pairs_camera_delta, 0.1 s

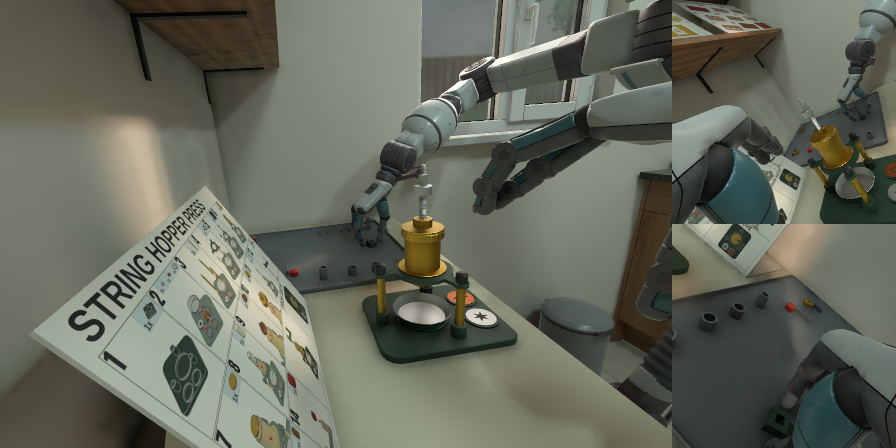R 103 42 892, 7 95 30, -91 19 -38, 22, tips 21 29 153, 23 88 155, 9 54 93. L 205 14 268, -21 76 61, 57 60 -56, 119, tips 21 14 152, 30 -130 154, 6 -130 154. Base. Camera 344, -7 -95 -30

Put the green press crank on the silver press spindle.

R: position x=+0 y=+6 z=+2 grip=+1 thumb thumb_x=+0 thumb_y=+0 thumb_z=+0 index index_x=+0 index_y=+0 index_z=+0 middle middle_x=+0 middle_y=-1 middle_z=+0 | L: position x=+0 y=+0 z=+0 thumb thumb_x=+0 thumb_y=+0 thumb_z=+0 index index_x=+0 index_y=+0 index_z=+0 middle middle_x=+0 middle_y=+0 middle_z=+0 | base forward=+0 left=+0 turn_left=+0.0
